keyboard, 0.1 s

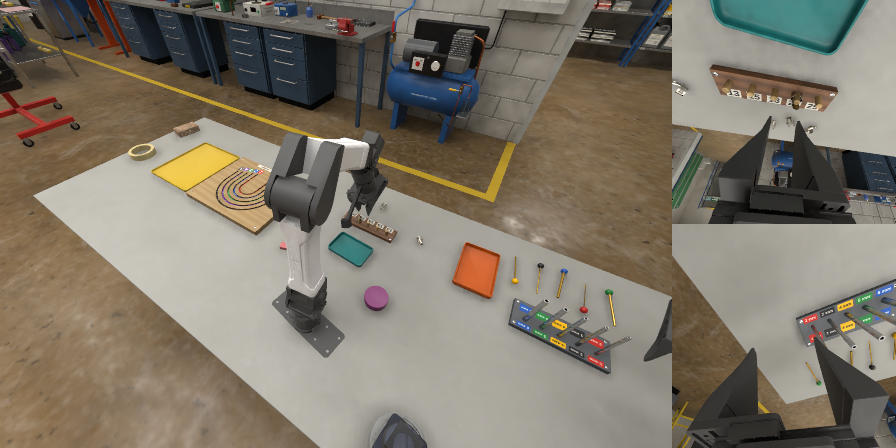R 595 518 131, 1 100 5, -72 -3 70, 75. L 86 572 597, 26 90 36, -82 0 58, 32. Camera 646, 0 73 69, 100 0 0

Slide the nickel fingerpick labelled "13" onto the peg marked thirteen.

L> a3 f8 w2 i1 l1
